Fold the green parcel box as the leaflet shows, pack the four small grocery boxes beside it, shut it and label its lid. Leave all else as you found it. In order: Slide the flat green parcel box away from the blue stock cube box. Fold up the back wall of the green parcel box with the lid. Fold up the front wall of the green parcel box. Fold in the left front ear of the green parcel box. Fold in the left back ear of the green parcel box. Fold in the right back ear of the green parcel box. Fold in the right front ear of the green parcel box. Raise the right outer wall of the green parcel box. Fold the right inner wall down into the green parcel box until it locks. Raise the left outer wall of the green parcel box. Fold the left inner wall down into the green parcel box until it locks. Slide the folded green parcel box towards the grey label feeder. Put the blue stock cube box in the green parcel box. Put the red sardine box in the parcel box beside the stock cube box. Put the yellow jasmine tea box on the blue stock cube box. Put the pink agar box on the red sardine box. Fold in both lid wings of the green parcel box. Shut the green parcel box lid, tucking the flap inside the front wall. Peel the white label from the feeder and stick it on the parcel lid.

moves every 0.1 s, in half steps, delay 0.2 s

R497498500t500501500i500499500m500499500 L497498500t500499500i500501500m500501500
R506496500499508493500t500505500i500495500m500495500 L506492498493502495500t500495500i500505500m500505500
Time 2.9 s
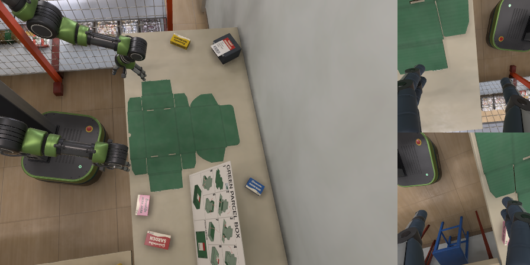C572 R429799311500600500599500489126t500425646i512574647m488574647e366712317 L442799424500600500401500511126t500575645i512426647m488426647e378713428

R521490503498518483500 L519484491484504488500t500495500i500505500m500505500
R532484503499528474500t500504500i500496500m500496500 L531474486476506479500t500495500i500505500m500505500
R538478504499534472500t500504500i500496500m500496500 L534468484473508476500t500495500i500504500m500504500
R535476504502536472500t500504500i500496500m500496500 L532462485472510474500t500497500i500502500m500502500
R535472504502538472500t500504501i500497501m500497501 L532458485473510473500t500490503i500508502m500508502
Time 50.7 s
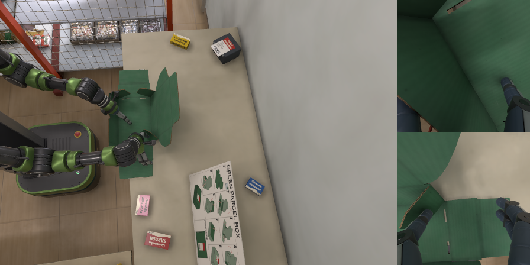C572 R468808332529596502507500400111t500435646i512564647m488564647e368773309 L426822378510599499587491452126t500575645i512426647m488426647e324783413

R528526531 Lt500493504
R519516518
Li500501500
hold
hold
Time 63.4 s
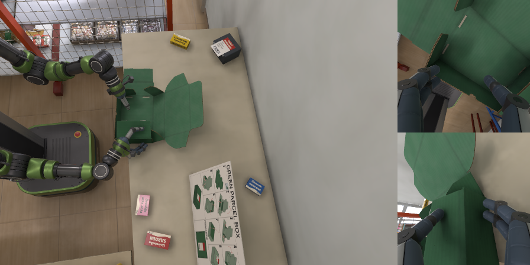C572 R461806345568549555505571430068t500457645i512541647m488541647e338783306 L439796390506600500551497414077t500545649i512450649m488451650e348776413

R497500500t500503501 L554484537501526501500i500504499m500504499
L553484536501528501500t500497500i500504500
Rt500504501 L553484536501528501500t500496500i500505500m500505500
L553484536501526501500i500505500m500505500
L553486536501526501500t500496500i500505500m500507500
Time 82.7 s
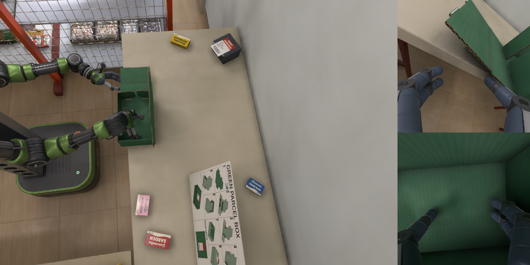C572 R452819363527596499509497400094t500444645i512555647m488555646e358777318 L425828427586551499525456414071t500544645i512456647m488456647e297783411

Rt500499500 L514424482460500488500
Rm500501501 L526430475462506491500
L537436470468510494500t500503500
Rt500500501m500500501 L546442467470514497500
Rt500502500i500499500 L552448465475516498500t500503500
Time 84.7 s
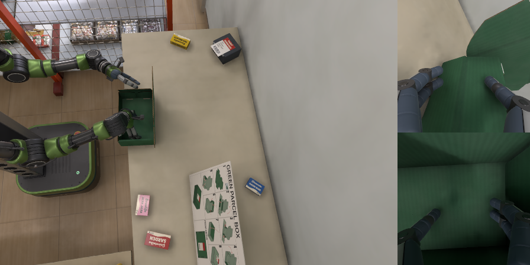C572 R452819363527596500509497400086t500450646i512553647m488554647e358777318 L451800409585535461509417445072t500546646i512456647m488456647e318784419

L537528470528524513500t500498500i500502500m500502500
L528524478538518512500t500490500i500508500m500508500
Ri500501499 L519518486541508510500t500483498i500513499m500513499
L515514490539502505500t500486498i500509499m500511499
L510514491537500502500t500491499i500506499m500511499
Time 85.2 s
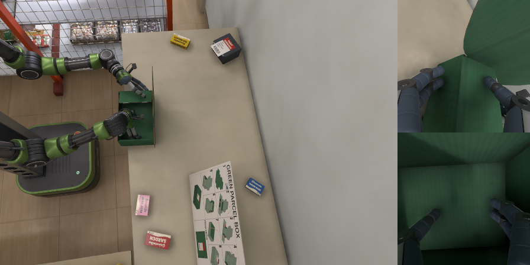C572 R452819363527596500509497400087t500450646i512553647m488554646e358777318 L460805402575548455504428431065t500542646i512461647m488458646e333781422

Ri500501500 L508514491534498502500t500499500i500501500m500507500
L507514493530498500500m500507500
L506514495526498499500
L503514497524498497500t500497500i500503500m500507500
L501514499523498499500t500496500m500506500
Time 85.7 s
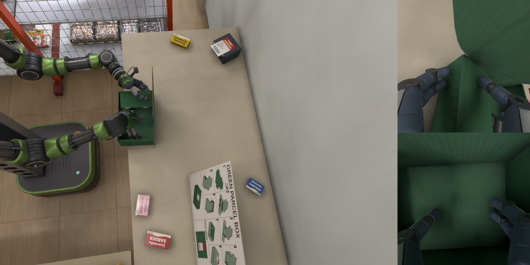C572 R452819363527596500509497400087t500450646i512555646m488554646e358777318 L462808402574559469506448415051t500534644i512467646m488465646e335781421

L501512499523498499500t500496500
L501512499523498499500t500496500i500503500
L501512499523498499500t500496500m500504500
L501512501523498499500
L501510504524498500500t500495500i500503500m500505500
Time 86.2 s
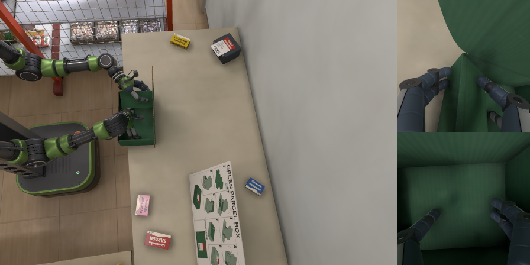C572 R452819363527596500509497400087t500450646i512555646m488554646e358777318 L463810402576562480506463407044t500531644i512471646m488469646e334781419

L502510506526498499500t500494500i500504500m500506500
L502510506528500499500t500493499i500505499m500506499
L505510506530500500500t500492499i500505499m500506499
L508508506531500502500t500491498i500506499m500506499
L509508508534498502500t500492498i500506499m500506499
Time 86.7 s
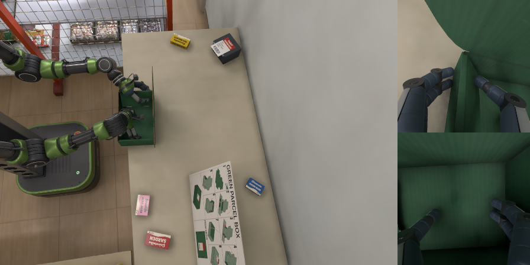C572 R452819363527596500509497400087t500449646i512555646m488554646e358777318 L463812402576564492506481402033t500526644i512476645m488476645e334781418

L506506510528498502500t500492498i500506499m500507499
L504504510t500492498i500506499m500507499
L501502510t500492498i500505499m500506499
L501502510t500490498i500505499m500505499
Lt500489497i500505499m500506499
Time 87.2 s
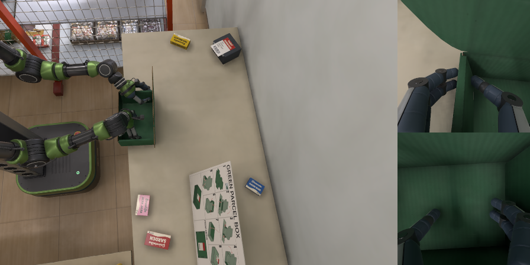C572 R452819363527596500509497400088t500449646i512555646m488553646e358777318 L465814404575566505507499400019t500520643i512483644m488483645e335781417

Lt500488497i500506499
R494516500 Lt500487496m500507498
L501500507494500500500i500507498
L499498508480500499500t500485495i500510497m500510497
L499496511468500497500
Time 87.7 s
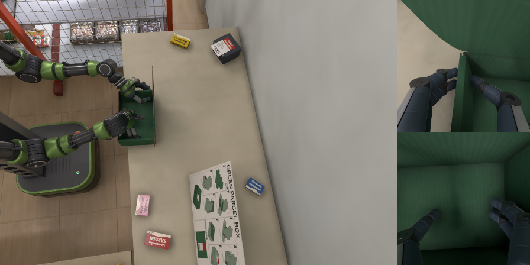C572 R452819363527596500509497400088t500448646i512555646m488552646e358777318 L465813404575566505507499400017t500518643i512484645m488484645e335781417

L501492513462498496500t500483493i500510496m500511496
L501490513459498496500t500482493i500510497m500512496
L501490513458498497500t500480492i500509497m500513496
L499490511463500495500t500480491m500514495
Lt500479490m500515494
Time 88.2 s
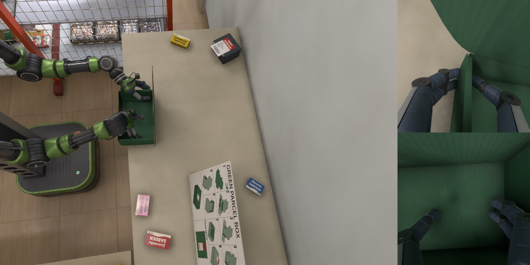C572 R452819363527596500509497400088t500448646i512555646m488552646e358777318 L465813405576564490506477403015t500519644i512488644m488484645e335781419

L500492506497498497500
L501496501516498500500t500477489i500508496m500517493
L501498499530498500500
L502500496535500501500
L502504496538500501500
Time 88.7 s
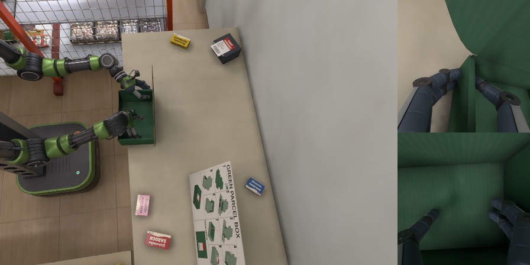C572 R452819363527596500509497400089t500447646i512555646m488551646e358777318 L465813405576563486506471404015t500518644i512488644m488484645e335781420

L502506496540498502500i500511495m500517493
L500508497534498502500
Lt500481492i500514495
hold
Li500517494m500518493
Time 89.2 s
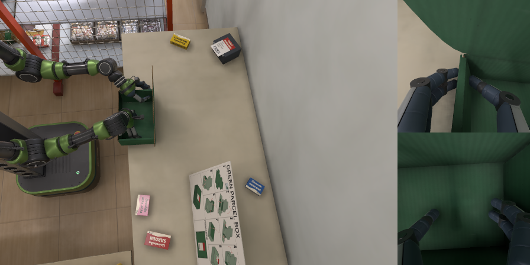C572 R452819363527596500509497400089t500447646i512555646m488551646e358777318 L465813405576565504507497400014t500515642i512484645m488484645e335781418

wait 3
L500508503500502500500
L500506506489502499500
L498502507473502500500
L498500510462500499500
L499498511458500497500
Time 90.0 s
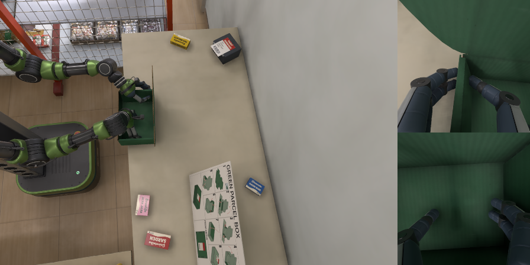C572 R452819363527596500509497400089t500447646i512555646m488551646e358777318 L465813405576565503507497400014t500515642i512484645m488484645e335781417

L499496511456500496500
L499494511455500497500i500512494
L499492511455500497500
L499490511456498496500t500478490i500509496
L499490511468498497500
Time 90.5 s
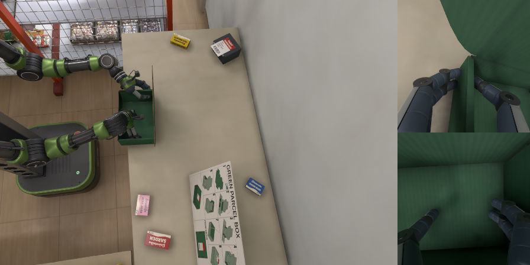C572 R452819363527596500509497400089t500447646i512555646m488551646e358777318 L465812406576563484506469405014t500518644i512489644m488484645e335781420

Li500505498m500519492
hold
L501492504497498497500
L501494501510498499500
L501496499524500500500
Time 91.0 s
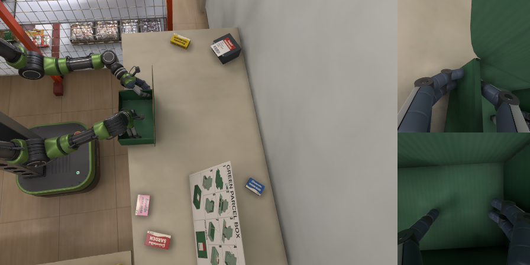C572 R452819363527596500509497400089t500447646i512555646m488551646e358777318 L465812406577558473506452413012t500517644i512492643m488483646e336780421

L500500497535500501500i500503499m500520492
L502502496540500500500
L502504496541498501500
L502508496542500503500i500506498
L500510494542500503500
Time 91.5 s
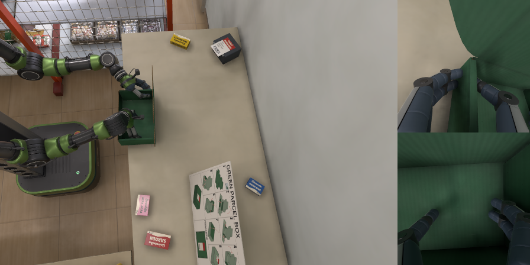C572 R452819363527596500509497400089t500447646i512555646m488551646e358777318 L465812406576562484506469405010t500515643i512490643m488485645e336780420

L500512494541500504500t500483492i500509497
L500512497530500503500
hold
Lt500485494i500512496m500516493
L500510500501500501500
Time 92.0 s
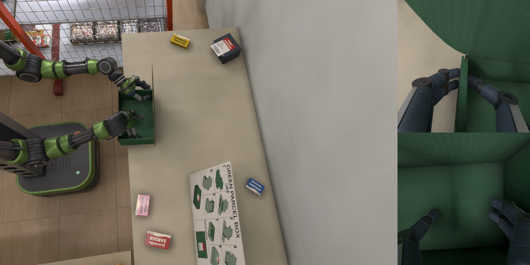C572 R452819363527596500509497400089t500447646i512555646m488551646e358777318 L465812405576565503506497400009t500513642i512487644m488487645e336780418

hold
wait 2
L500510500499500501500
L500508503487500501500
L500504506473502500500
L499502508462502499500
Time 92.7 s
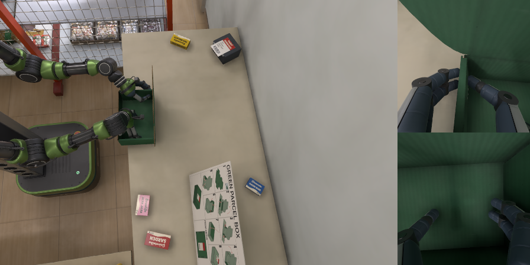C572 R452819363527596500509497400089t500447646i512555646m488551646e358777318 L465812405576565505507499400009t500513642i512487645m488487645e336781417

L499500508456500499500
L499498508455500497500
L501496510455500497500t500483492i500509496m500516492
L501494510454500496500i500507497
L499492511455498497500
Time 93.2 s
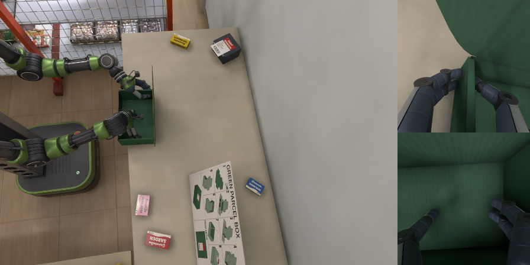C572 R452819363527596500509497400089t500447646i512555646m488551646e358777318 L465812406576563486506472404009t500514643i512491644m488486645e336781419

L499492508468498497500t500481491m500519492
hold
Li500502500
L500492503497500500500
L500494500508500501500
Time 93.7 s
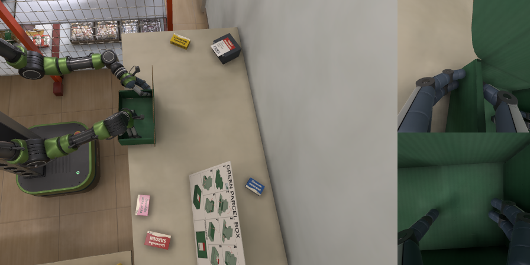C572 R452819363527596500509497400089t500447646i512555646m488551646e358777318 L465812407577558473505452413007t500514644i512494642m488485645e336780421

L500496497523498501500
L502500496535498501500
L500502494541498501500
L502504493542500503500
L501506492542500503500t500481491i500505499m500519492
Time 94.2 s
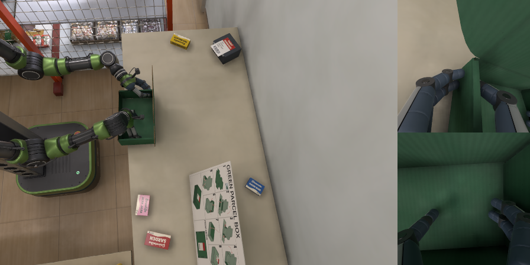C572 R452819363527596500509497400089t500447646i512555646m488551646e358777318 L465812407577561482506466406005t500513643i512493643m488487644e336780421

L501508492542500503500
L501510492541500504500i500508498
L500510494530500503500t500483492i500510497
hold
L500510497t500484492i500512495
